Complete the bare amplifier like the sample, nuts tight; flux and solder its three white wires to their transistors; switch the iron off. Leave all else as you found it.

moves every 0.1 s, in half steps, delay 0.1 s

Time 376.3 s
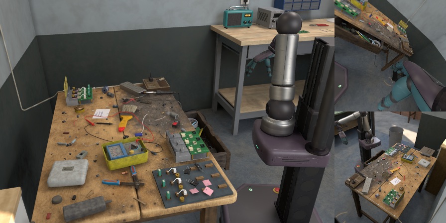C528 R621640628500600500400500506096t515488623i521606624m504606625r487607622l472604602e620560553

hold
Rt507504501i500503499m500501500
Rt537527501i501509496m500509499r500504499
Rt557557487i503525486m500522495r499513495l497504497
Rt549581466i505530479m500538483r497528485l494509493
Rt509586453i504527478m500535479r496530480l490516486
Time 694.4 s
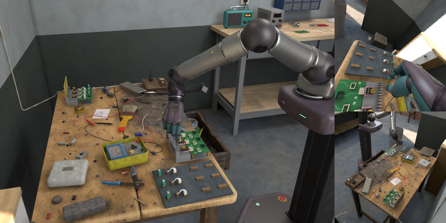C528 R506652493500600500492500400002t515536624i516559626m507545563r490543556l478541551e562555478

R501530632500438500500
R501532616500446500500
R500532595498454499500
R501528567500468500500
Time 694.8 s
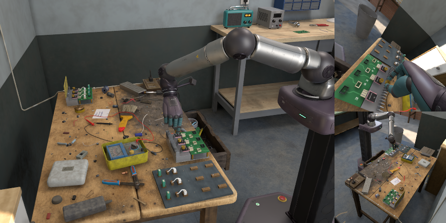C528 R506657513500600500525500403002t515536624i516559626m507545563r490543556l478541551e554565491

R502522541500480500500
R502514520
R501508508
Rt502511497
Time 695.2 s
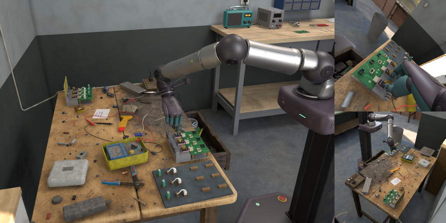C528 R506660520500600500536500407002t515536624i516559626m507545563r490543556l478541551e553569495

hold
hold
hold
hold
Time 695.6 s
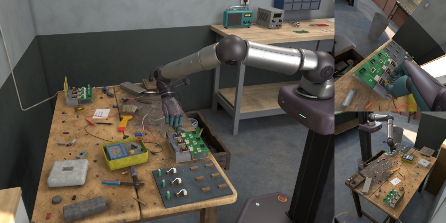C528 R506661520500600500536500407002t516535624i516559626m507545563r490543556l478541551e552569495

hold
R503498497
hold
hold
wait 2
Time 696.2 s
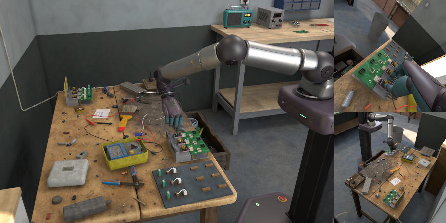C528 R506661520500600500536500407002t516535624i516559626m507545563r490543556l478541551e553569495

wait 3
R500502503
R500506503
hold
hold
R502500501500498500500
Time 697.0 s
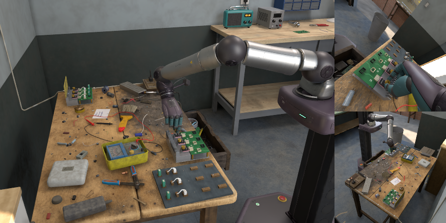C528 R505661520500600500536500407002t516535624i516559626m507545563r490543556l478541551e552570495

hold
hold
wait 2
R500500500
R500504500
